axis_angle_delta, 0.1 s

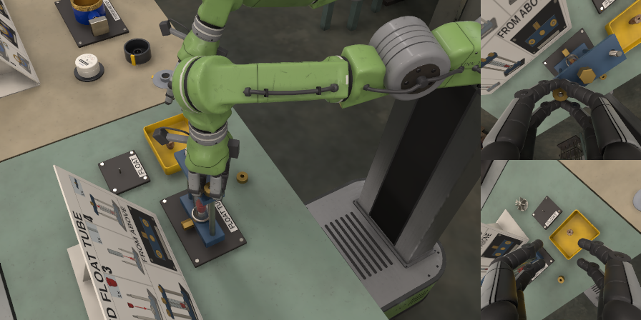R 535 -198 182, 39 0 -92, -65 -70 -28, 54, tips 18 -35 146, 18 35 146, -18 35 147, -18 -35 147. L 595 51 200, -1 0 -100, -65 -76 0, 0, tips 19 4 147, 18 -7 147, -18 -6 146, -18 5 146. Base. Camera 819 531 962, -31 -53 -79, -88 48 2

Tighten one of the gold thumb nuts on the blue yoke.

right position: 0.0 0.0 0.0; gripper: 5.3; thumb: 0.0 0.0 0.0; index: 0.0 0.0 0.0; middle: 0.0 0.0 0.0; ring: 0.0 -0.1 0.0
left position: -0.1 0.0 0.0; rotation: 0.02 0.06 1.00 1.0; gripper: 0.0; thumb: 0.0 -1.0 -0.5; index: 0.0 1.7 -0.8; middle: 0.0 1.3 -0.6; ring: 0.0 -1.4 -0.7
base: 0.0 0.0 0.0
